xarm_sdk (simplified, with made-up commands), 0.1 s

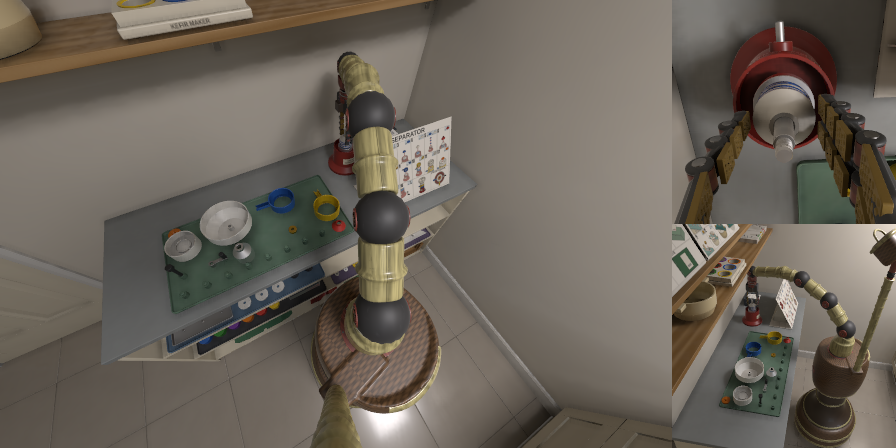R 660 -466 171, 0 0 -100, -97 25 0, 64. Base. Camera 31 140 821, 40 -35 -85, -66 -75 0
arm.set_servo_cartesian([659.8, -466.2, 171.3, 179.8, 0.1, -104.2])
arm.set_gripper_position(411)
base.move(0.0, 0.0, 0.0)

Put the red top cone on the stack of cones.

arm.set_gripper_position(448)
